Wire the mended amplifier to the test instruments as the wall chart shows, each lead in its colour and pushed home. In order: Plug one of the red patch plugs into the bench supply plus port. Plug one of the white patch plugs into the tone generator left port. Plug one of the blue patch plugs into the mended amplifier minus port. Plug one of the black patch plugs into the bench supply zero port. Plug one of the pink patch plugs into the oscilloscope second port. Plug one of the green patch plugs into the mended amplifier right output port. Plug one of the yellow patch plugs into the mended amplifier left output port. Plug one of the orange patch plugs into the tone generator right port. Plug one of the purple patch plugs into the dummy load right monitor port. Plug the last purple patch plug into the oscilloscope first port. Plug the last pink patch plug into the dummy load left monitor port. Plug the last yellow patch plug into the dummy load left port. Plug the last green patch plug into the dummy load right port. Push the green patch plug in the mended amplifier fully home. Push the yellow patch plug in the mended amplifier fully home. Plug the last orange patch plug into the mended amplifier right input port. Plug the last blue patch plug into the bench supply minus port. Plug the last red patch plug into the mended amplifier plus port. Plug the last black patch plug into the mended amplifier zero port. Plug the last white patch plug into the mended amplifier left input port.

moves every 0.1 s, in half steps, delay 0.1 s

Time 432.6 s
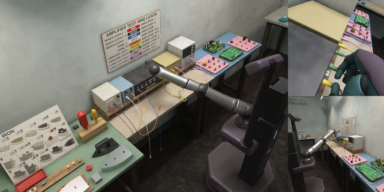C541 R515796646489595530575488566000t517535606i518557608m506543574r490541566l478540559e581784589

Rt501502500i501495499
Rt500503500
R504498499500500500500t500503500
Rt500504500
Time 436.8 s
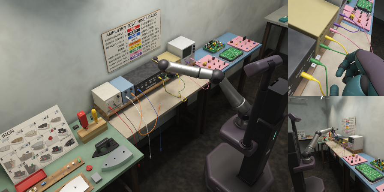C541 R523790637474595519575507566008t518531607i518563608m506543574r490541566l479540559e602753584

R518498512 B499508500
R520498514 B500508500
R520498516 B500509500
R522498517 B500509500
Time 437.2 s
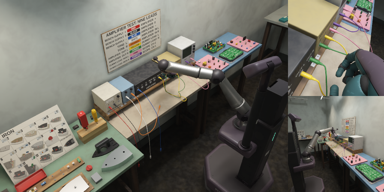C541 R523790636474595519575507566008t518531607i518563608m506543574r490541566l479540559e602751582

R524498517 B500510500
R525498519 B500511500
R525498519 B500511500
R527498521 B500512500
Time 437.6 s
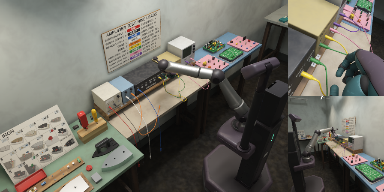C541 R523790636474595519575507566008t518531607i518563608m506543574r490541566l479540559e601749580

R529498522 B500512500
R529498522 B500513500
R529498522 B499513501
R531498524 B499513500
